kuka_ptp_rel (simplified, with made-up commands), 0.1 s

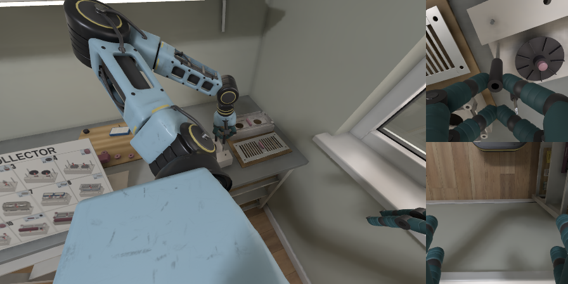R joints 108 22 -87 99 108 -97 -12, 411 -21 275, 0 0 -100, 0 100 0, 112, tips 19 -66 131, 19 66 131, -19 66 131, -19 -66 131. L joints 41 133 -63 136 94 -57 -4, 253 478 137, 7 13 -99, -95 30 -2, 8, tips 18 10 131, 19 -13 131, -19 -6 130, -19 6 130. Torso joints 701. Base. Head 72 49. Camera 76 76 578, 20 63 -75, 95 -30 0

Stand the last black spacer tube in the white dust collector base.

L: PTP_REL {A1 -0.52, A2 -0.63, A3 -0.76, A4 -0.12, A5 -1.15, A6 0.86, A7 0.64}
L: GRIP(0.0)
